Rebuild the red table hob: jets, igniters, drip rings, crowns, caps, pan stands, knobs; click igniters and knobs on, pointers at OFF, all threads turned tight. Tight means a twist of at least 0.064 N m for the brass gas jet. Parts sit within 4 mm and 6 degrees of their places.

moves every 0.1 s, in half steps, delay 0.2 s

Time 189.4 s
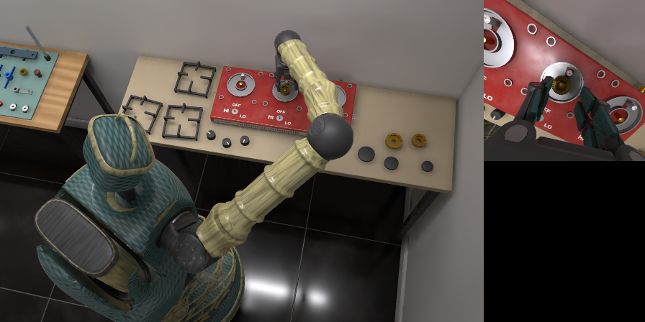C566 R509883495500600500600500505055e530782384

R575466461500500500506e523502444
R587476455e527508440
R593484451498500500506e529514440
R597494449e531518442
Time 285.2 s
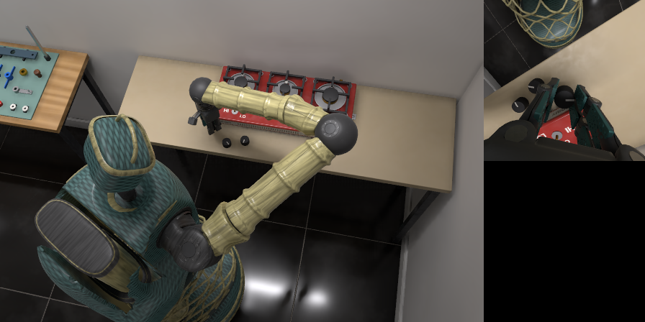C566 R440893464500600500459500591031e536804399

R559476547500584498500e496472474
R555492545500580498500e496478484
R547506541500570498500e496482492
R536514530500552498500e496492500
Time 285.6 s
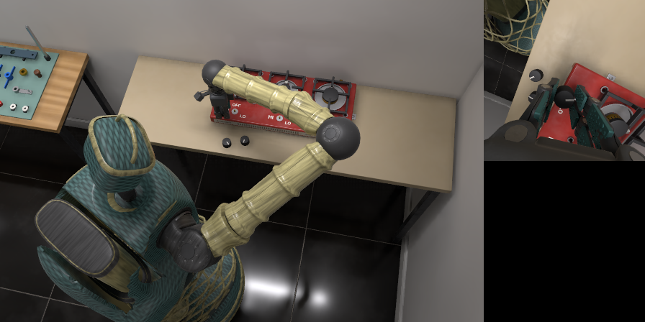C566 R452887473500600500519501598031e536798394

R526514520502536498500
R514512510502522500500
R506508504500510500500
hold
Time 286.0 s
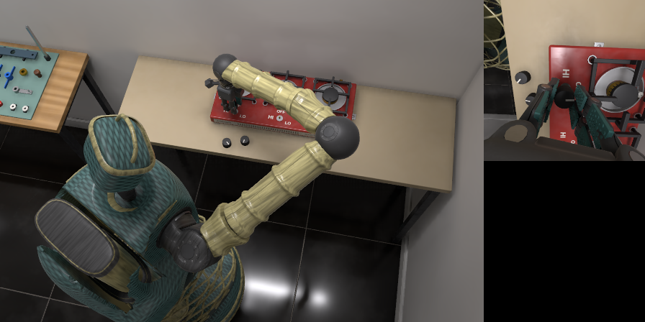C566 R458890478500600500547500588031e536797394

hold
hold
R500500500
hold
hold
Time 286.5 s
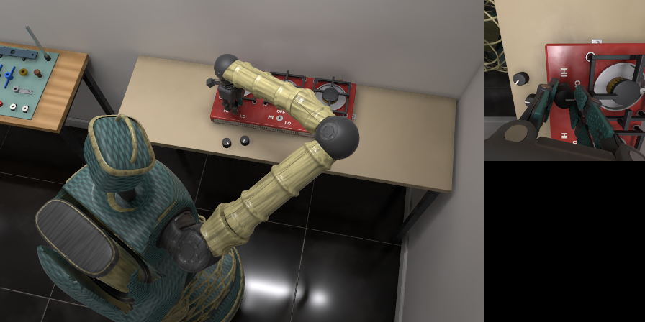C566 R459890478500600500548500588031e535797394

hold
R498512500
R498524500500502500500
R500528500
R500524498e506514506
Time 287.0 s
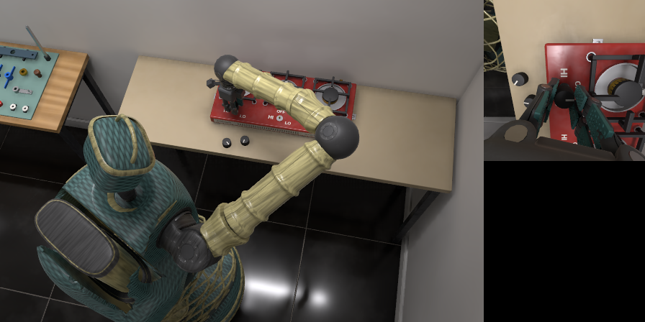C566 R458893479500600500549500587031e535798395

R500520498502500500500
R500518500
R500516500
R500514500
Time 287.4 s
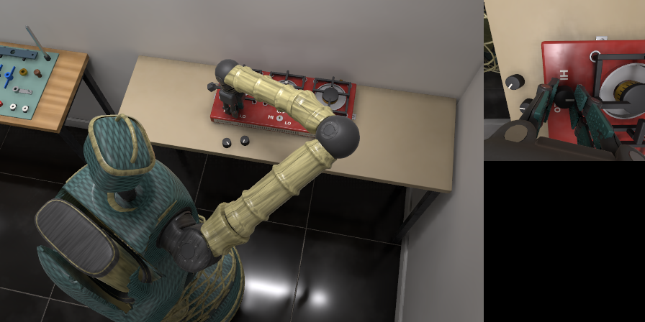C566 R458898478500600500549500587031e536800396

R500518500
R500524500
hold
hold
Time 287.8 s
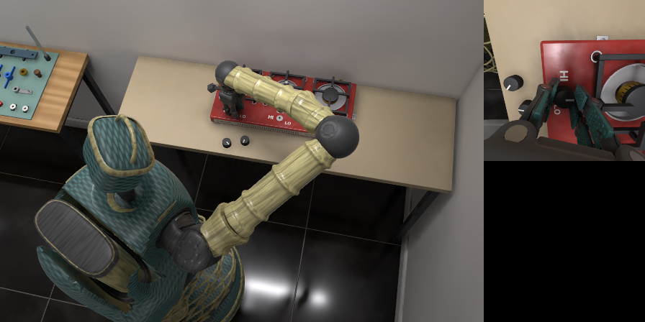C566 R458898478500600501549499587031e536800396

R500512500
R500502500e502506502
R500498500
R500496500
hold
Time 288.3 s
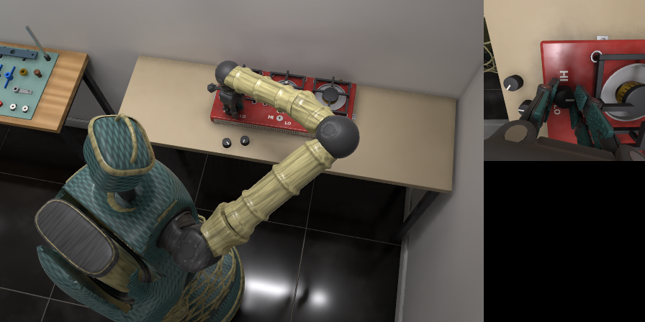C566 R458898478500600501549500587031e536801396

hold
R500496500498500500512
hold
hold
R500500500500500500500
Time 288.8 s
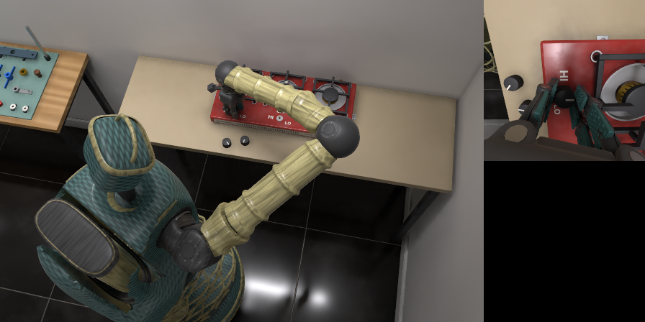C566 R458898478500600500549500587043e536800396

hold
hold
hold
R498490502
R498478500
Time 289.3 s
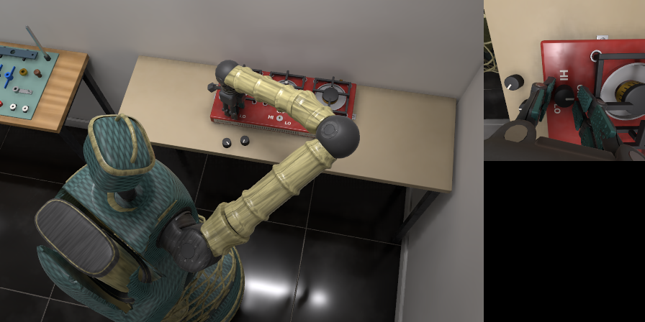C566 R459898478500600500549500587043e536800396

R498462498
R498450494500502500504e498480480
R496442484500508500500e498476472
R490442470500516500509e494466466
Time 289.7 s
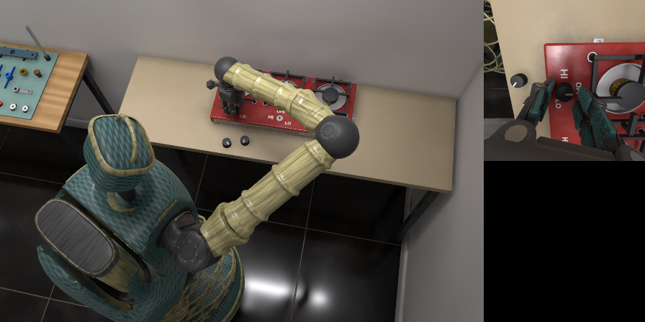C566 R458890478500600500550500587045e536797393

R483460448500526500500e495462460
R477484430498536500504e497464458
R477516422498540500500e496474466
R477542424500538500500e498482476
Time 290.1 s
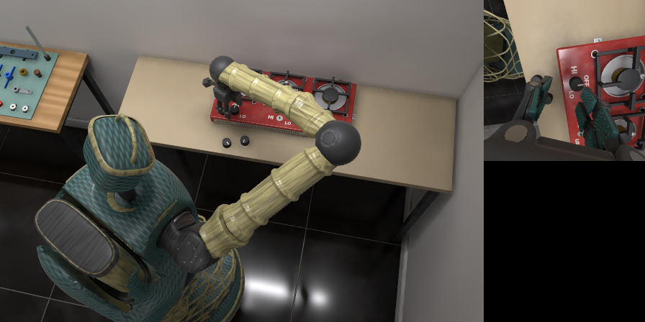C566 R455881467500600501566500575059e535789384

R479560436500532500500e498494492
R485566452498524500500e500504508
R490558472498514502500
R494546486498506502500
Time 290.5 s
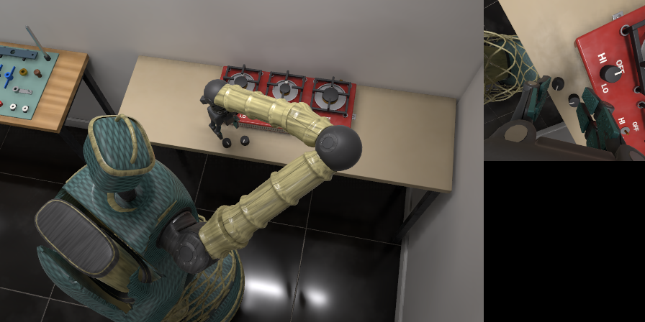C566 R451893453501600501582499557058e534787382

R498530492500502500500
R498516498
R500506500500500500500
hold
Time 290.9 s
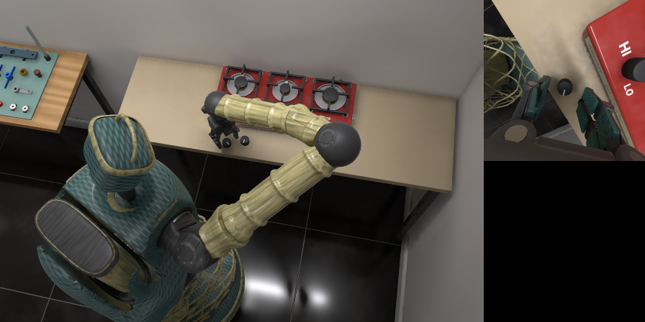C566 R450901451500600501584500554058e534788385

hold
hold
R500512502500500500489
R500528502500500500485e502514518
R500536502e502518522
